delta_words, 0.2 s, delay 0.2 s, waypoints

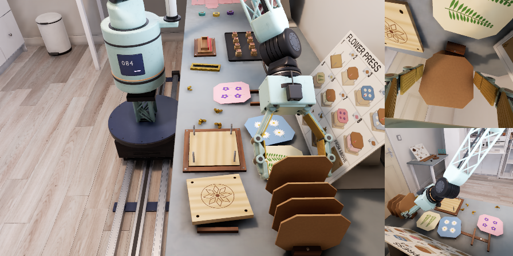R 224 567 476, 0 55 -84, 99 9 6, 139. Base. Camera 674, -3 65 76, 100 4 0

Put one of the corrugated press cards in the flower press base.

R left 9 up 12 away 8 tipaway 1 ccw 5 tipleft 7 close 8 B500500500
